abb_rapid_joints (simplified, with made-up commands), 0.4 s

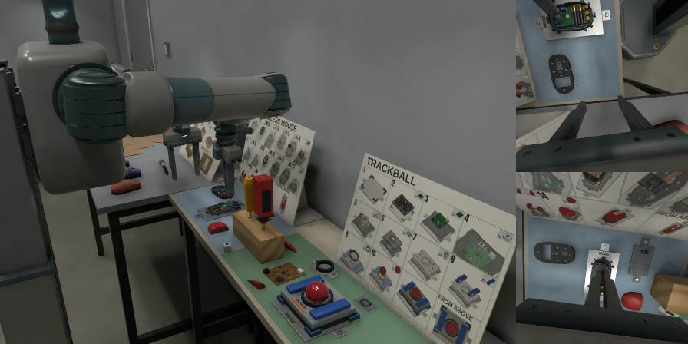R joints 85 -14 -110 79 88 -70 94, 493 214 67, 0 0 -100, 0 -100 0, 6. L joints 72 78 -98 126 -109 72 -36, 410 427 72, 0 0 -100, -100 -4 0, 76. Torso joints 774. Base. Camera -13 -1050 656, 41 84 -36, 89 -45 -3
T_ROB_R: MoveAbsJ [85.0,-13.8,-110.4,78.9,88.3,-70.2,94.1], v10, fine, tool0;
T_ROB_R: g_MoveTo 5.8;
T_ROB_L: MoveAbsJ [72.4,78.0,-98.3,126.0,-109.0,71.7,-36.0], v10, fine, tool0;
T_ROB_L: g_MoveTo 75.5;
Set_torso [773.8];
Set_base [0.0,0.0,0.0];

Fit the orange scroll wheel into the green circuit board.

T_ROB_R: MoveAbsJ [84.6,-13.7,-110.3,78.6,88.4,-70.0,93.7], v10, fine, tool0;
T_ROB_R: g_MoveTo 0.0;
T_ROB_L: MoveAbsJ [72.4,78.0,-98.3,126.0,-109.0,71.8,-36.1], v10, fine, tool0;
Set_base [0.0,-0.1,0.0];
